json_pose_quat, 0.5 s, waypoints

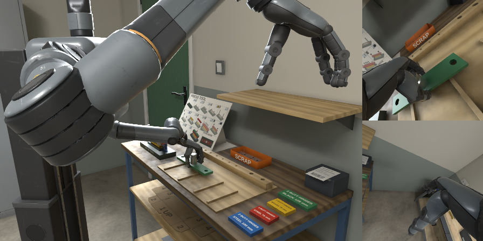R 546 -266 527, 0 0 -100, 100 0 0, 96, tips 17 -13 122, 29 106 123, 6 107 125, -18 107 121. L 329 463 35, 0 0 -100, -81 -59 1, 42, tips 17 -18 124, 26 -76 125, 6 -76 125, -15 -77 121. Base. Camera 391 -765 590, -9 96 -27, 100 9 -3
{"right": {"position": [0.546, -0.266, 0.527], "rotation": [0.000, -0.707, -0.707, 0.001], "gripper": 0.096, "thumb": [0.017, -0.013, 0.122], "index": [0.029, 0.106, 0.123], "middle": [0.006, 0.107, 0.125], "ring": [-0.018, 0.107, 0.121]}, "left": {"position": [0.329, 0.463, 0.035], "rotation": [0.003, 0.892, -0.451, -0.001], "gripper": 0.042, "thumb": [0.017, -0.018, 0.124], "index": [0.026, -0.076, 0.125], "middle": [0.006, -0.076, 0.125], "ring": [-0.015, -0.077, 0.121]}, "base": [0.000, 0.000, 0.000]}

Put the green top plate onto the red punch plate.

{"right": {"position": [0.544, -0.267, 0.528], "rotation": [0.000, -0.707, -0.707, 0.000]}, "left": {"position": [0.286, 0.511, 0.134], "rotation": [-0.001, 0.892, -0.453, 0.003], "gripper": 0.028, "thumb": [0.020, -0.050, 0.115], "index": [0.025, -0.058, 0.121], "middle": [0.006, -0.066, 0.122], "ring": [-0.015, -0.072, 0.120]}}
